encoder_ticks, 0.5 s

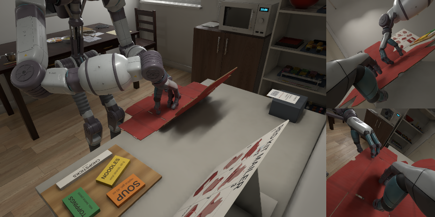R joints 67 30 -56 89 77 -77 -45, 684 -42 27, -1 -11 -99, 0 99 -11, 59, tips 22 17 153, 30 95 155, 6 99 154. L joints 2 21 -20 128 -17 -34 31, 552 95 11, 61 -13 -78, -77 16 -62, 61, tips 21 -17 153, 30 -99 154, 5 -98 154. Torso joints 516. Base. Camera 1247 -659 565, -57 61 -54, 74 67 -2
2812,2390,1416,3062,2925,1172,1532,59,22,17,153,30,95,155,6,99,154,2069,2282,1818,3505,1850,1656,2399,61,21,-17,153,30,-99,154,5,-98,154,516,0,0,2048

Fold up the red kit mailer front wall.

2813,2384,1401,3054,2904,1169,1536,70,22,17,153,31,112,155,5,103,155,2158,2314,1802,3548,1922,1531,2386,50,21,-19,153,30,-98,154,5,-99,154,515,0,0,2048
